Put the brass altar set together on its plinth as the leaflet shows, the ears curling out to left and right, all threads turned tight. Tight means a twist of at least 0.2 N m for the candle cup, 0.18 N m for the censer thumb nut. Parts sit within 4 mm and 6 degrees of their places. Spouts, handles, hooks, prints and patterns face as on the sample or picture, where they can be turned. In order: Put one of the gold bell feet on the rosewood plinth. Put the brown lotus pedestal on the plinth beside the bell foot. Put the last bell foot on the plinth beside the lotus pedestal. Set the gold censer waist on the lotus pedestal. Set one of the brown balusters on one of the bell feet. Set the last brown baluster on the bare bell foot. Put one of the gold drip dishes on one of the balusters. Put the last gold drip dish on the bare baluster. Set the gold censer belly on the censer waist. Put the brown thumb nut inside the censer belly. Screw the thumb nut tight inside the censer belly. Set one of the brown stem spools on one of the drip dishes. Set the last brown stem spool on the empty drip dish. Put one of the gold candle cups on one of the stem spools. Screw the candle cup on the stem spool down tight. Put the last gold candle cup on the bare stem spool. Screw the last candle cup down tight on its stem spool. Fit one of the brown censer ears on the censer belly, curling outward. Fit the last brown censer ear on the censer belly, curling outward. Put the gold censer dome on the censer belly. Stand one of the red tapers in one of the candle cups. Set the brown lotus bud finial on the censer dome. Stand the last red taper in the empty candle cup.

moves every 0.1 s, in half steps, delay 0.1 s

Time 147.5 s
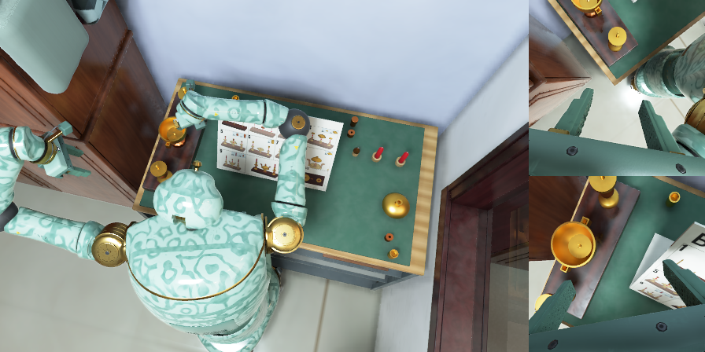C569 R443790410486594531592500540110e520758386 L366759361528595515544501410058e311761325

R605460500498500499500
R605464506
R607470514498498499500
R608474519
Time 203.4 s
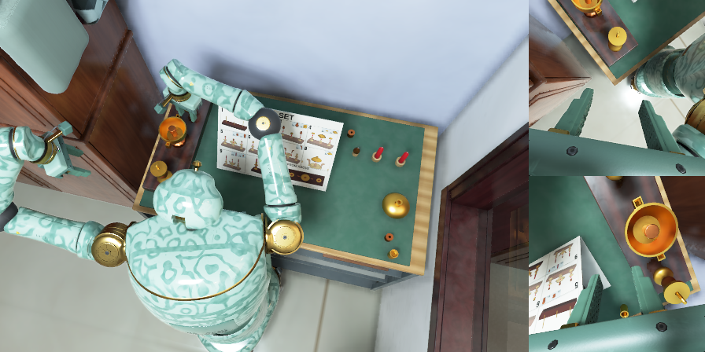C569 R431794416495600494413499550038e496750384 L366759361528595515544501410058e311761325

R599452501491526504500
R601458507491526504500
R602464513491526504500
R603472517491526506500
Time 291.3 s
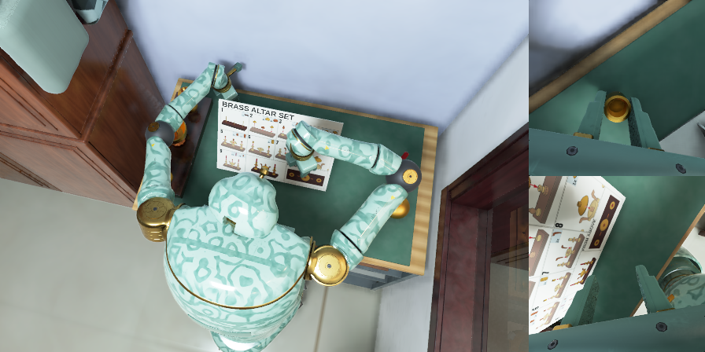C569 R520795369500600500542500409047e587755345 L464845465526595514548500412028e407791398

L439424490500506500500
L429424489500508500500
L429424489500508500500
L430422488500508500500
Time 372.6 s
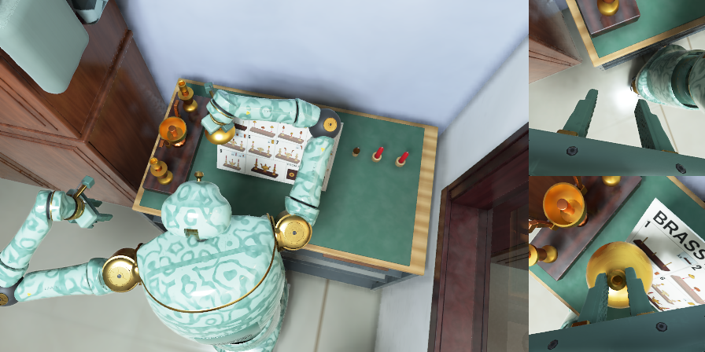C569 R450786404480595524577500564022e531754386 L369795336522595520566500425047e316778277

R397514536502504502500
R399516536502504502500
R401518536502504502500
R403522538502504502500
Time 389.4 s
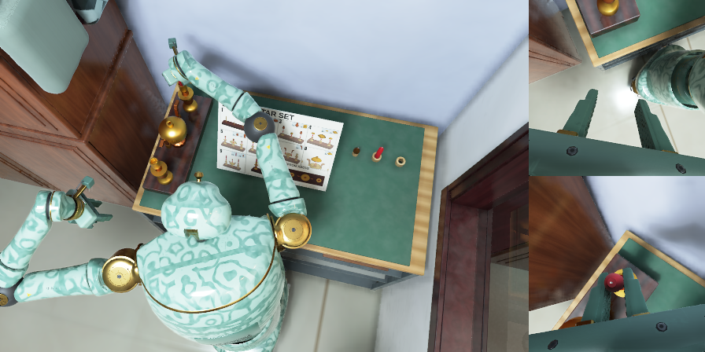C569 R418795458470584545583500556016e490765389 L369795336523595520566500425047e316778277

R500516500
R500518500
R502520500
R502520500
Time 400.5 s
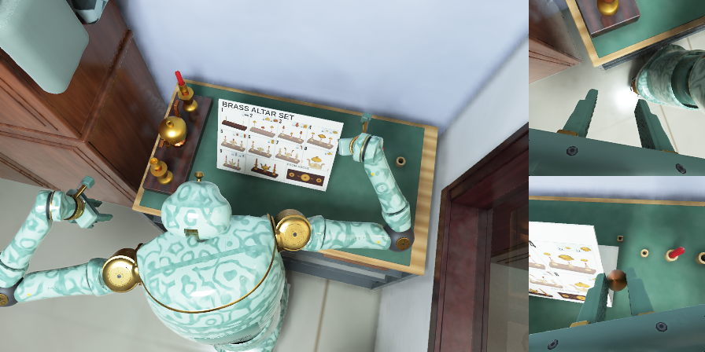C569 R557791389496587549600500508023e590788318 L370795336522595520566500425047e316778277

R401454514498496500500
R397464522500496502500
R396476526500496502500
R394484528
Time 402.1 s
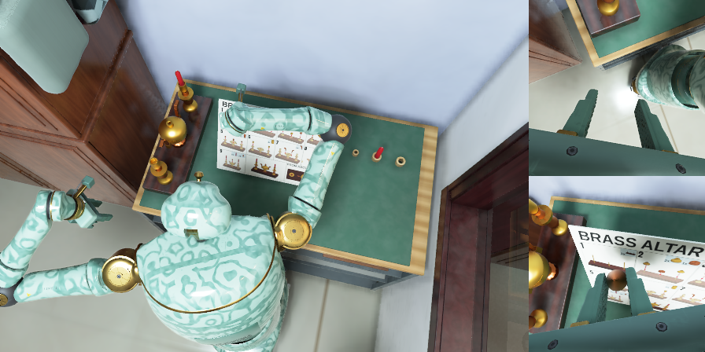C569 R467786410493586550599500514023e537761387 L369795336522595520566500425047e316778277

R393520522e405486522
R395520522e405496518
R395522520504498502500e405500512
R393524519e402498504
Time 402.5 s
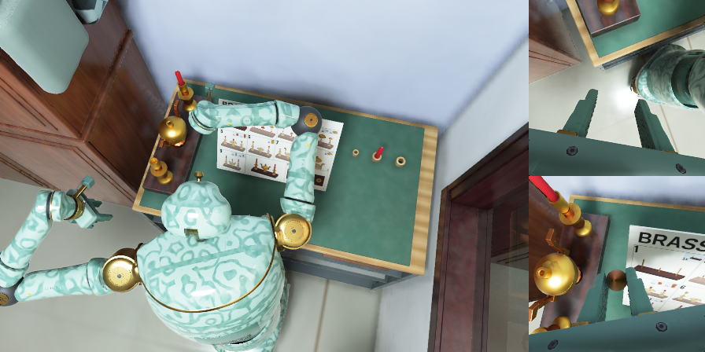C569 R447791415493586550599500514023e521760390 L369795336522595520566500425047e316779278

R393526517
R397526514e405508493
R405526514e409506487
R415522511504498502500e421508484
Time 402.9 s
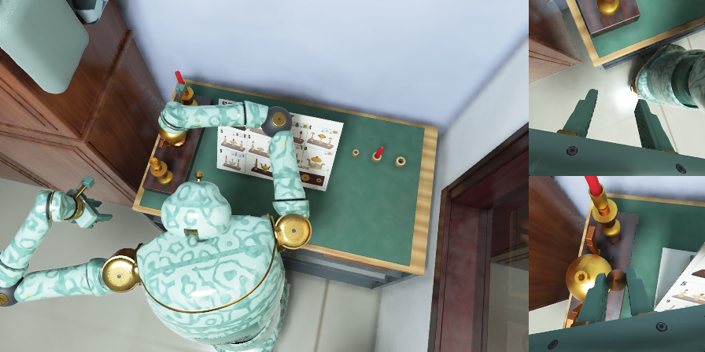C569 R421797418493586551599500514023e495760389 L369795336522595520566500425047e316778277

R436516507
R460512503
R482506503
hold
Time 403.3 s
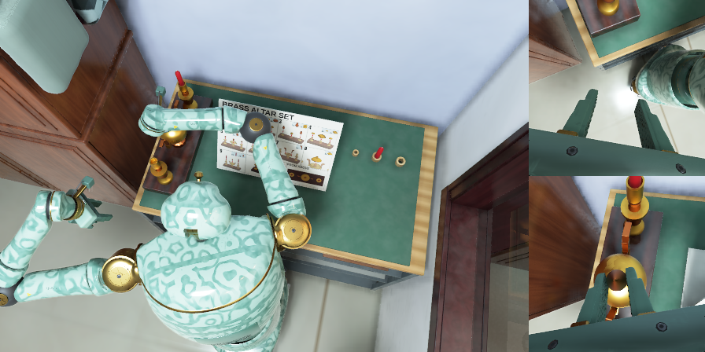C569 R409801419492585552599500515023e486762387 L369795336522595520566500425047e316778277

R500496500
hold
R500498498
R500504500
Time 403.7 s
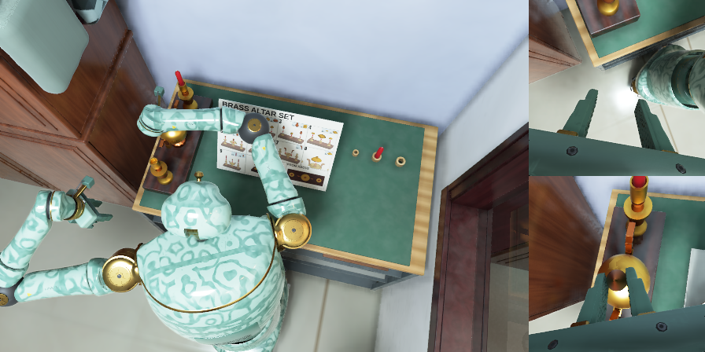C569 R409801420492585552599500515023e485762387 L369795336522595520566500425047e316778277

R500508500
R502510500
R502510498
R502510498
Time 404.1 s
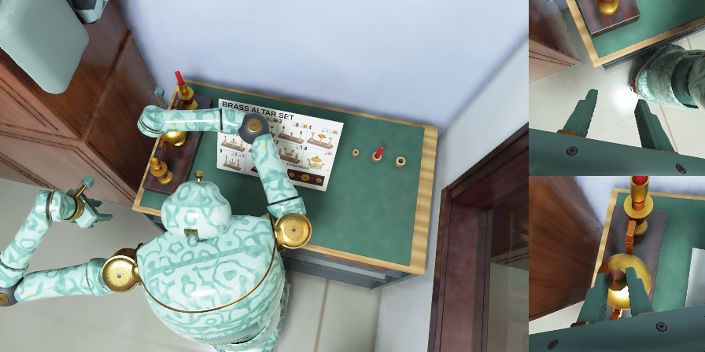C569 R409802420492585552599500515023e486763387 L369795336523595520566500425047e316778277

R500510498
R500510500
R500510500e500500500
R502508498e502496500
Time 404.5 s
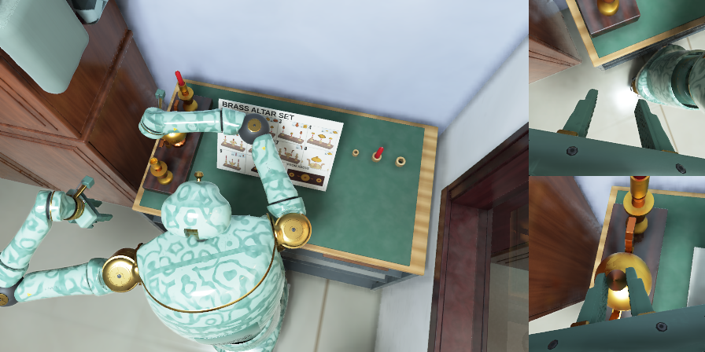C569 R409805420492585552599500515023e486765388 L369795336523595520566500425047e316778277

R502508498e502496500
R502510498e502498500
R500508500
hold
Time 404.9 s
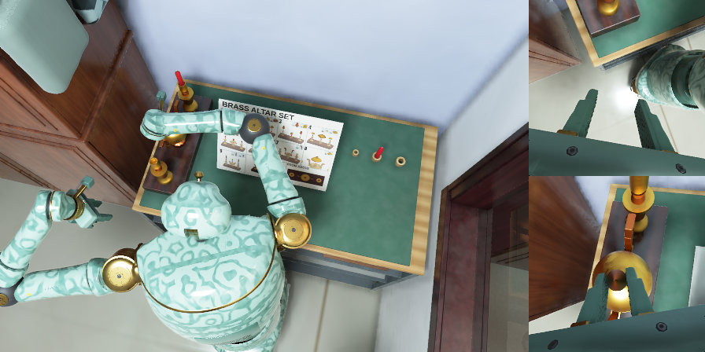C569 R409808420492585552599500515023e486764388 L369795336523595520566500425047e316778277

hold
hold
R500498500
hold
hold
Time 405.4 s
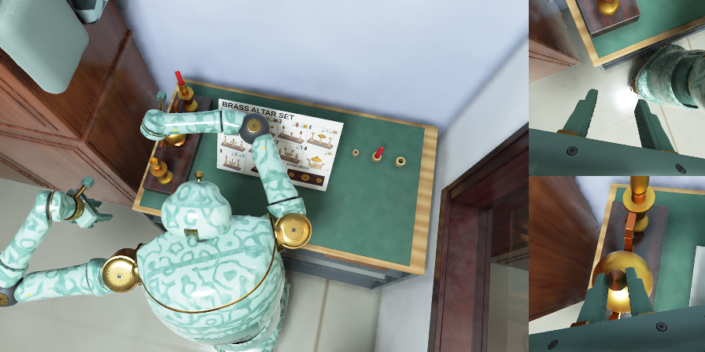C569 R409808420492585552599500515023e486764388 L369795336523595520566500425047e316778277

hold
R502500498500500500520
hold
hold
R500498500
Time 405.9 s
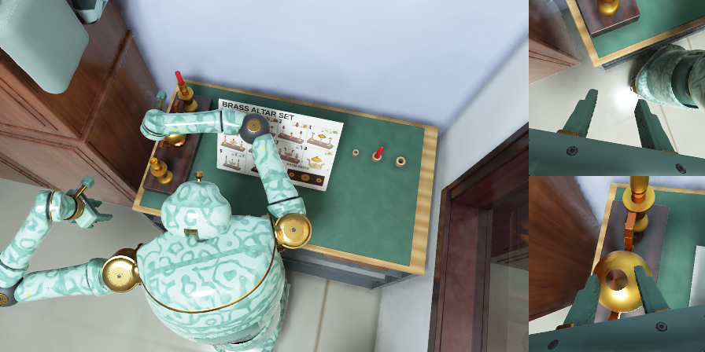C569 R409808420492585552599500515043e486764388 L369795336522595520566500425047e316778277

hold
hold
hold
hold
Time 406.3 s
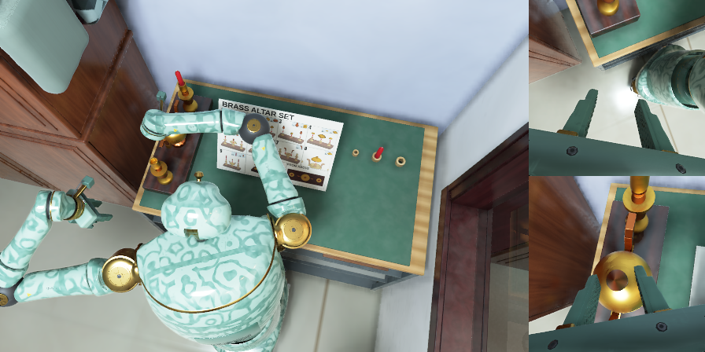C569 R409808420492585552599500515043e486764388 L369795336522595520566500425047e316778277

hold
hold
hold
R502484498
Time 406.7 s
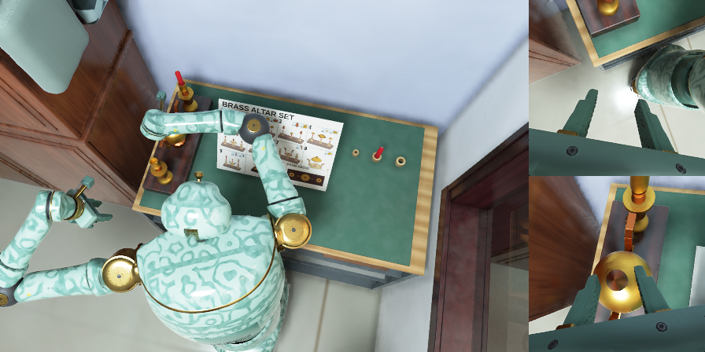C569 R409808420492585552599500515043e486764388 L369795336522595520566500425047e316778277

R502468498
R502454498
R506448498
R528456494498498500500
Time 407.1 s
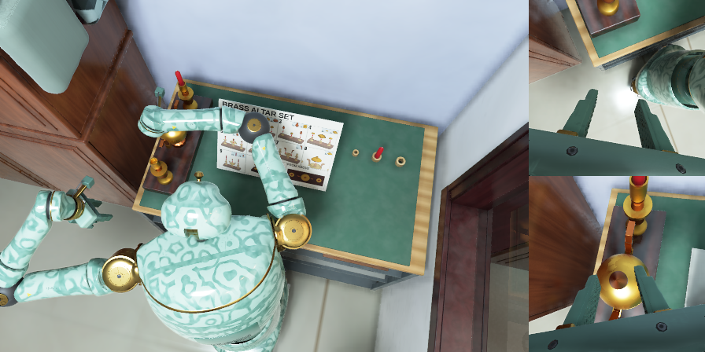C569 R409800420492585552599500515043e486761387 L369795336523595520566500425047e316778277

R553466488496498498500
R579476484496498498500
R595482480494498498500
R605486480492496499500
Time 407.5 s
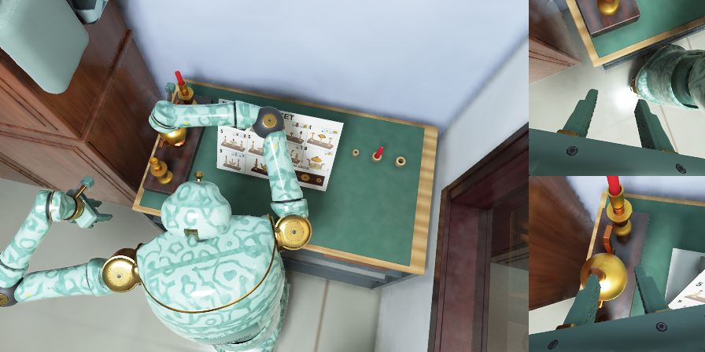C569 R422794417491586550599500517043e496755388 L369795336523595520566500425047e316778277

R607488477492496499500
R606490476492498499500
R606490476492498497500
R606492476492498497500
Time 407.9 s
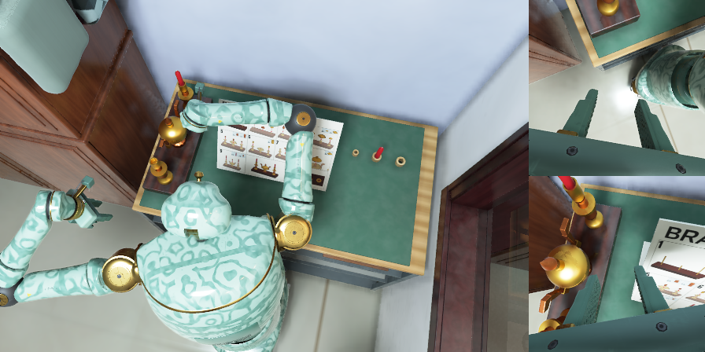C569 R447791412491589545598500520043e524754388 L369795336523595520566500425047e316778277

R606492476492498497500
R606494474492496497500
R606494474492496497500
R606494474492498499500
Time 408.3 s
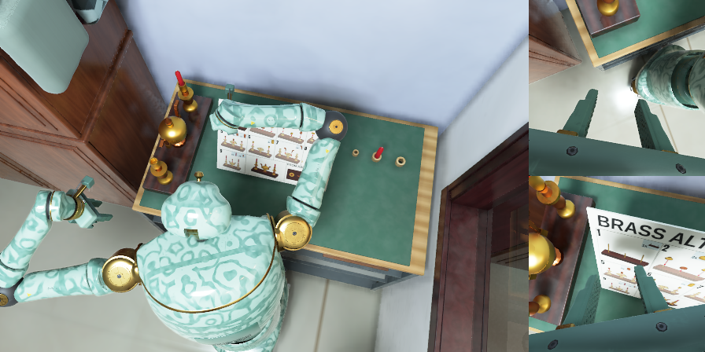C569 R467790407491591540597500522043e541755383 L369795336523595520566500425047e316778277

R606496474494500498500
R606498474494498496500
R606498472
R606500472496500498500
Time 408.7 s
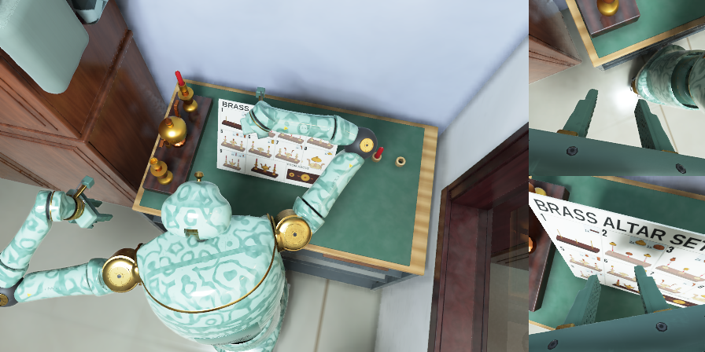C569 R490789402491593536597500524043e561759372 L369795336523595520566500425047e316778277

R606502472496500498500
R606504472496498498500
R604508472
R604510472498500498500
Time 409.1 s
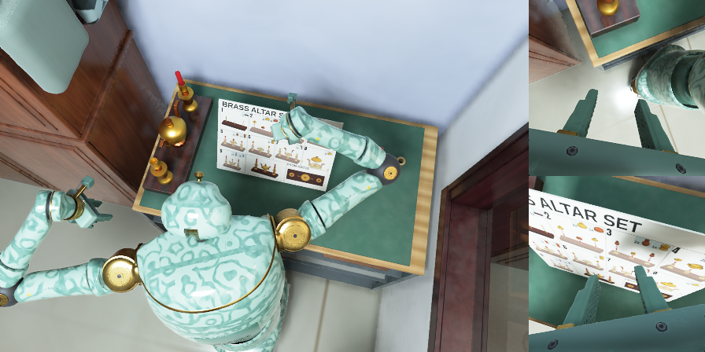C569 R516790395490593534597501525043e581770350 L369795336523595520566500425047e316778277

R604512474
R604518476
R605522478500502498500
R605526480502502500500
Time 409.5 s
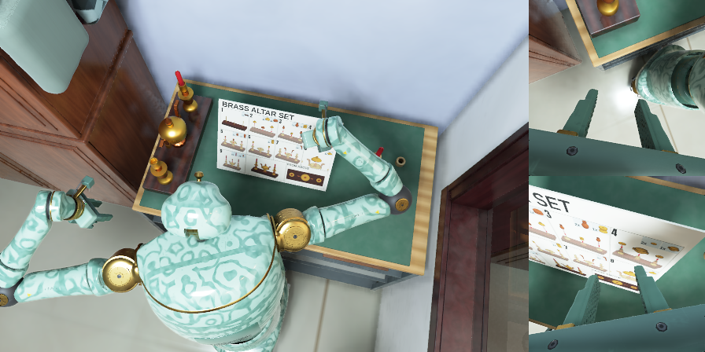C569 R535793391491594534597501525043e587780337 L369795336523595520566500425047e316778277

R603532484504502500500e507558415
R602538490504502500500e502552422
R600542496506502500500e496546426
R599548504506502500500e493540436
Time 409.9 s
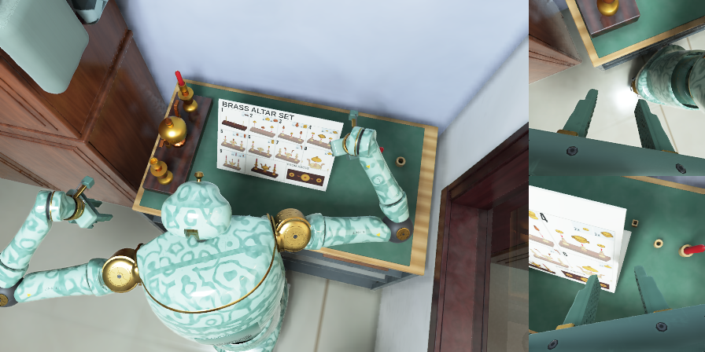C569 R557800388490592537597501524043e589792318 L369795336523595520566500425047e316778277

R595552511508504499500e490538449
R592554519508504499500e491532461
R588556527510504501500e490530477
R585560533510504501500e491528489
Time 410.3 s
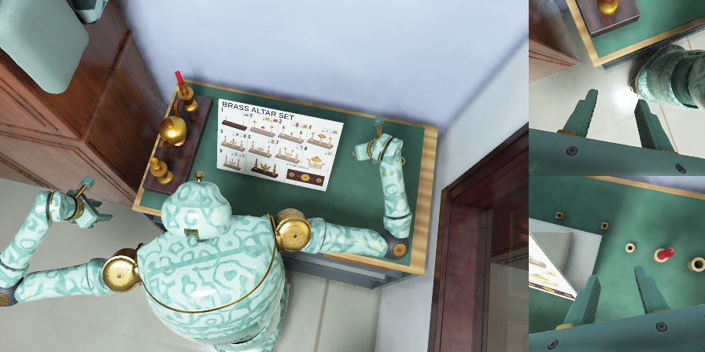C569 R577811391490590543597500522043e587800307 L369795336523595520566500425047e316779277

R581562538512504501500e492528499
R571558540510504501500e494524506
R561550539510504499500e497516512
R544536529508502499500e497514510
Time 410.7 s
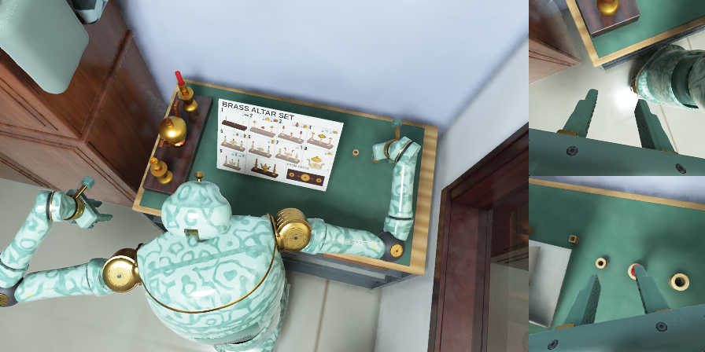C569 R594825401489586550598501520043e586806307 L369795336523595520566500425047e316778277

R529524518506502500500e500500506
R515512511
R506504504
hold
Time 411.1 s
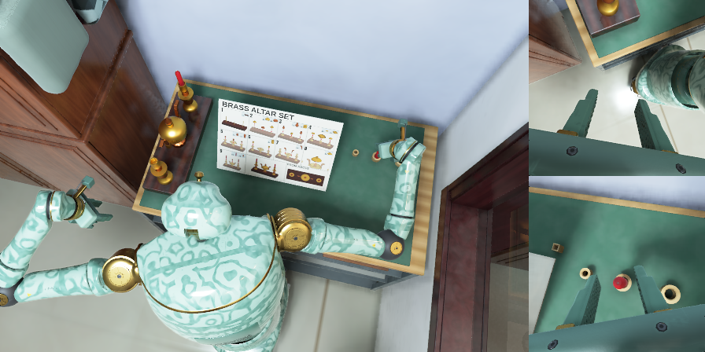C569 R598828403490584553598500519043e586806308 L369795336522595520566500425047e316778277

hold
R498514498500500500492
R496528498
R496538500
R498544500
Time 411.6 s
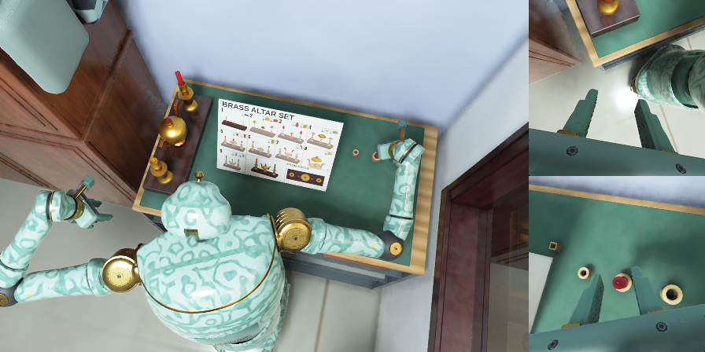C569 R598831403490585552598500519035e585807307 L369795336522595520566500425047e316778277

R500542498e497504488
R500536498
R500528498
R500520500
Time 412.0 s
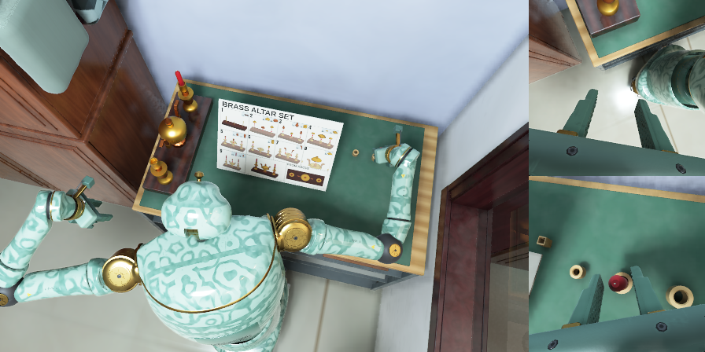C569 R598841403490585552598500519035e585809305 L369795336522595520566500425047e316778277

R502510500
hold
R500500498
hold
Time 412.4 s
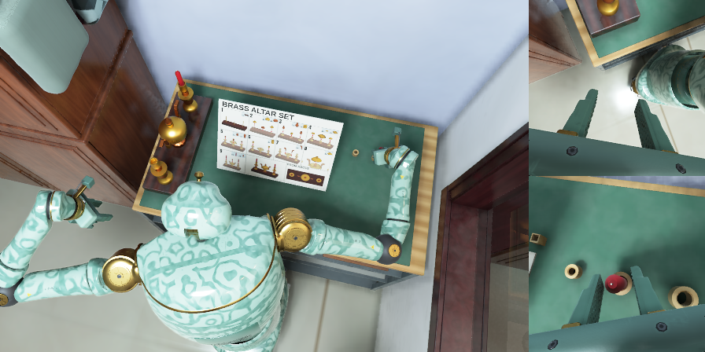C569 R598843403490584553598500519035e584810305 L369795336522595520566500425047e316778277

hold
hold
R500498500500500500475
hold
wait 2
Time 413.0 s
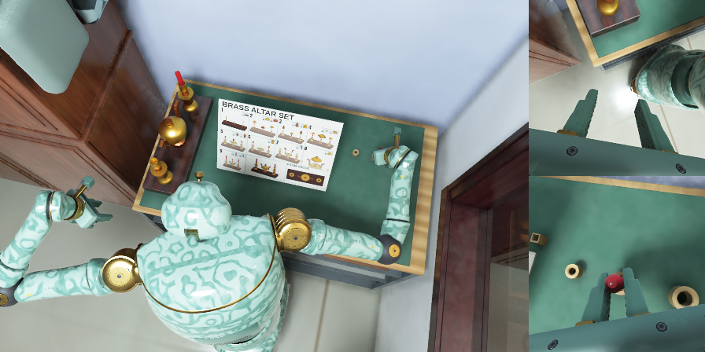C569 R598843403490585552598500519017e584810305 L369795336522595520566500425047e316778277

R500500498500500500492
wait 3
R500484500
R500470500
R500456498e504488502
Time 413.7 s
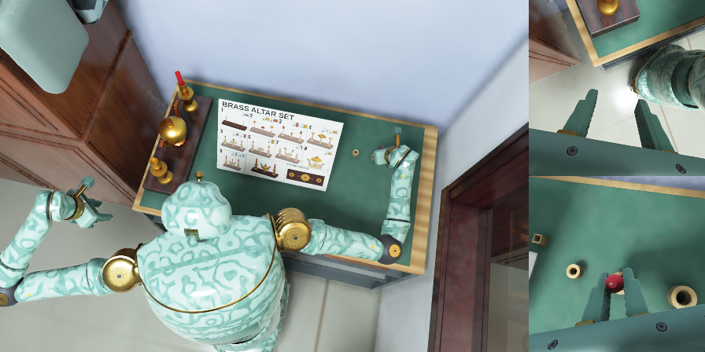C569 R598841403490584552598500519017e585809305 L370795336522595520566500425047e316778277

R496446498e504488504
R487428493e506482504
R477414486e508474499
R464408477e508472495
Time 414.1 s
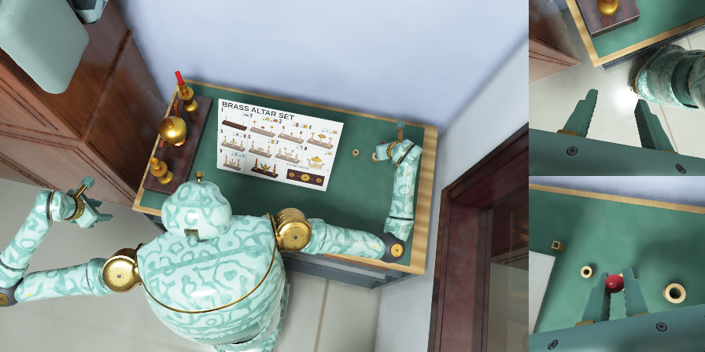C569 R595825401490584553598500519017e586804306 L370795336522595520566500425047e316778277

R452410472498500500500e506476498
R439414469496500498500e506476500
R433418467e506474504
R425426470496500500500e507478511
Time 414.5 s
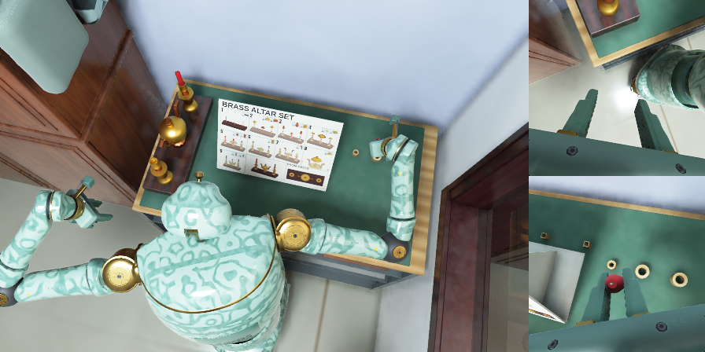C569 R585809396491585551598499519017e587800305 L370795336522595520566500425047e316778277

R422428474e508476521
R416432481496500500500e509470537
R411436485
R405444491
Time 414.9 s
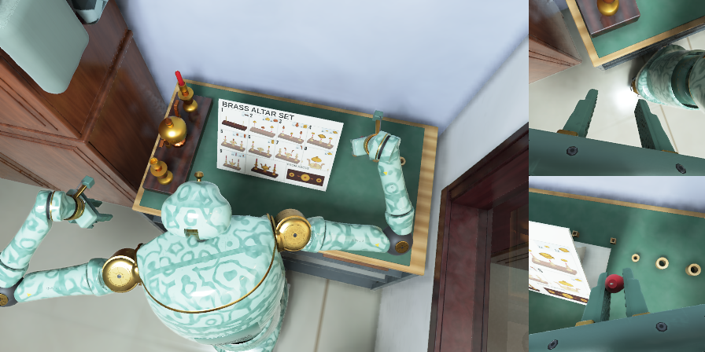C569 R567794391492586550598499518017e589795310 L370795336522595520566500425047e316778277

R401450496496498502500
R400456500
R396460504
R394466506
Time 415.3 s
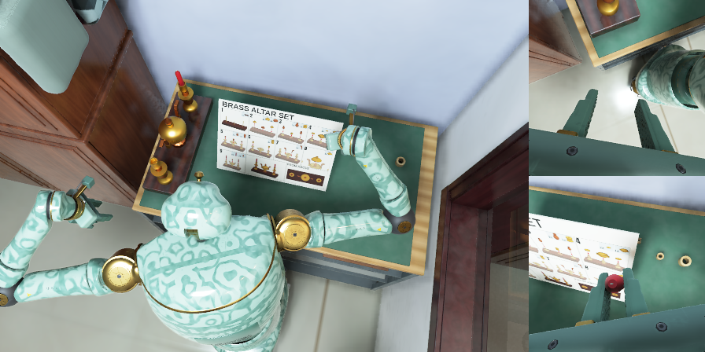C569 R546783390491587548598500519017e589786323 L370795336522595520566500425047e316778277

R392472507498498500500
R392476507
R390480507e461444587
R390486505500498502500
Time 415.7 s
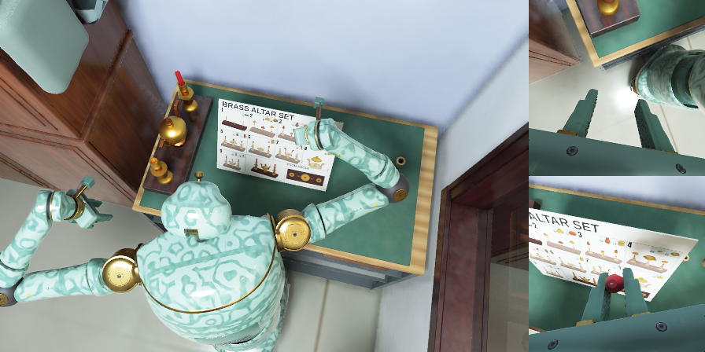C569 R520777391491588547598500519017e582771348 L369795336522595520566500425047e316778277

R390490505
R388494505502498502500
R388498503
R388502501
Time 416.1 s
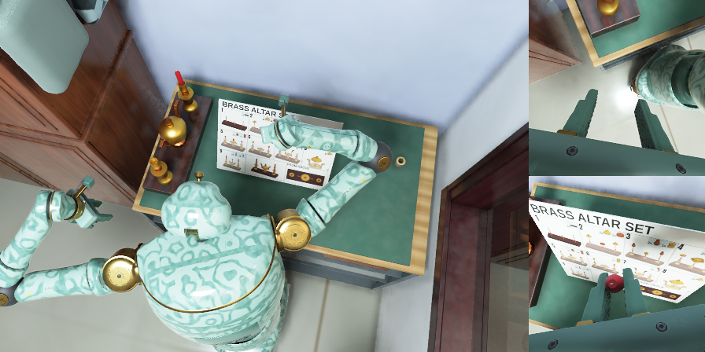C569 R496776392491587548598499520017e567760366 L369795336522595520566500425047e316778277

R390504501502498502500
R390506499
R389510497502498502500
R389512495
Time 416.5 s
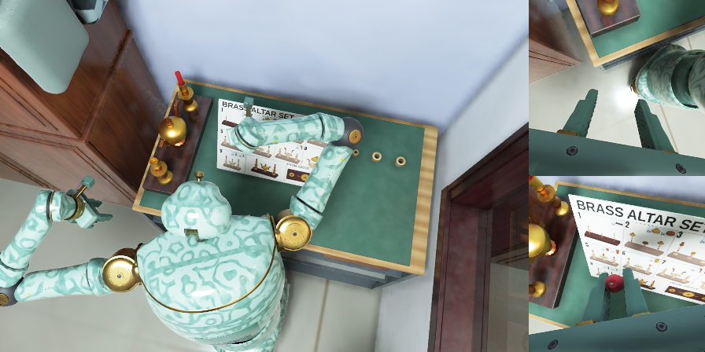C569 R476777392490587548598499521017e551754377 L369795336522595520566500425047e316778277

R389514493502498502500
R389516491
R391518491502500502500
R391518489504500502500
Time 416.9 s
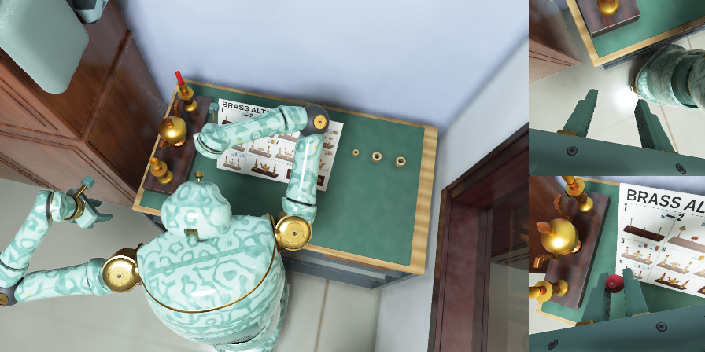C569 R452781390490587549598499521017e527750385 L369795336522595520566500425047e316778277

R393520488
R393520486502498502500
R393520486
R392520484502498502500
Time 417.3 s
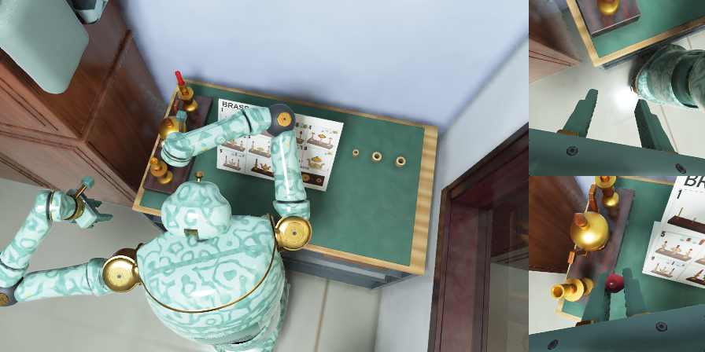C569 R426786387490586550598499521017e498749386 L369795336522595520566500425047e316778277

R392520484
R401518486e409504469
R413518487502500502500
R435512489
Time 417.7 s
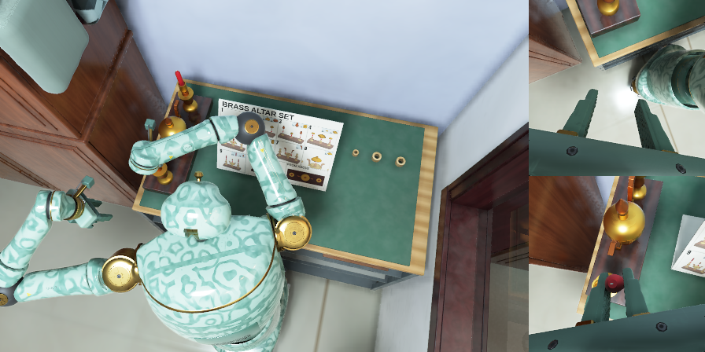C569 R407789384490586551598499521017e483750381 L369795336522595520566500425047e316778277

R457508493
R480502498502498502500
hold
hold
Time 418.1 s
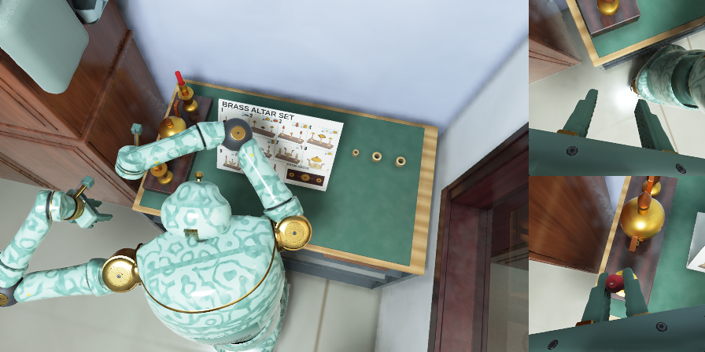C569 R399791383489585552598500522017e474752377 L369795336522595520566500425047e316778277

hold
R500500500
R502504500
R502508498500502500500
R502510500
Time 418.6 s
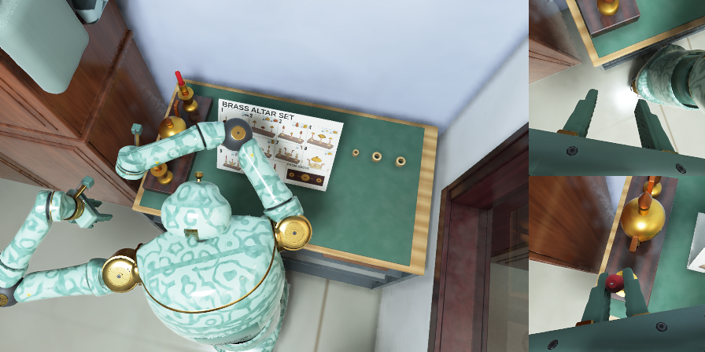C569 R399791383489585552598500522017e474752377 L369795336523595520566500425047e316778277

R500510500
R500510500
R500510498
R502508498
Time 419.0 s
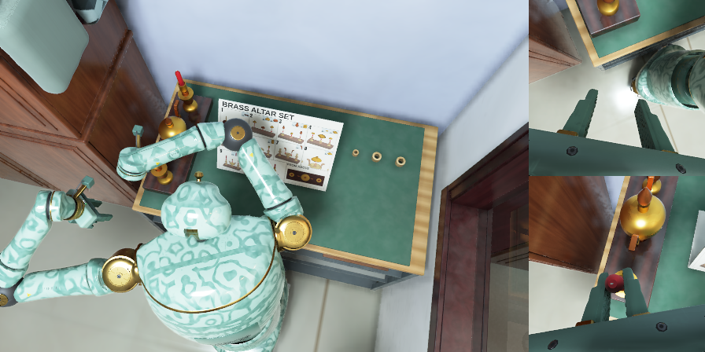C569 R399794383489585552598500521017e474753378 L369795336523595520566500425047e316778277

R502510500
R500514500e502498502
R500514500e500496498
R500516500e502502502
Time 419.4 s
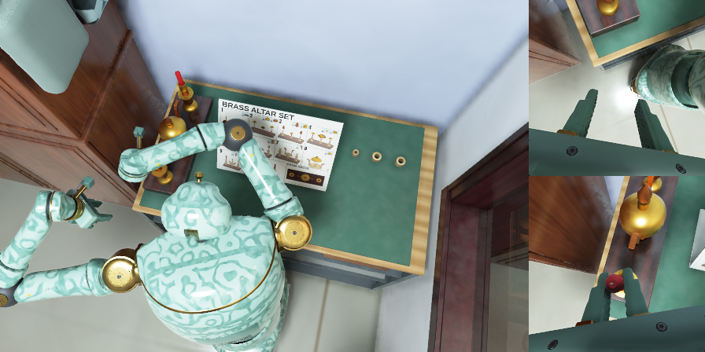C569 R399796383489585552598500521017e474753378 L370795336522595520566500425047e316778277

R500518500
R500520502
R500520502
R500518502
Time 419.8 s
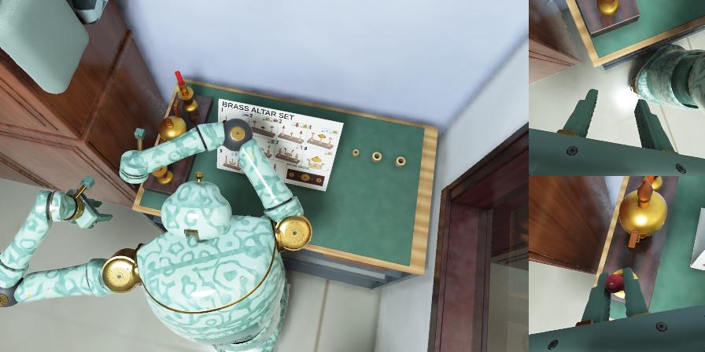C569 R399797383489585552598500521017e474753378 L369795336522595520566500425047e316778277

R500518502
R500520504
R498524504
R498528506
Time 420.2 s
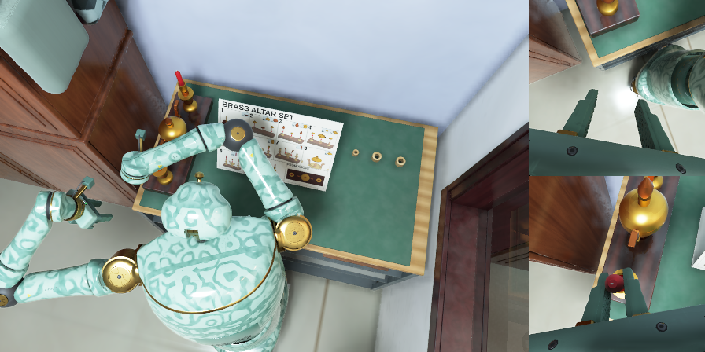C569 R399798383488584552598500521017e474754378 L370795336522595520566500425047e316778277

R498534506
R498538506
R498502502
hold
